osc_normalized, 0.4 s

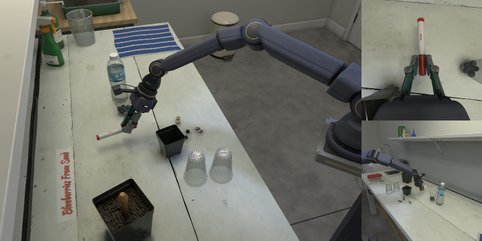R 748 121 62, 33 43 -84, 79 -61 0, 19. Camera 231 700 771, 35 -65 -67, -88 -48 0

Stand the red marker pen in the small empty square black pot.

[-0.144, -0.074, 0.231, -0.316, 0.202, 0.165, 1.00]
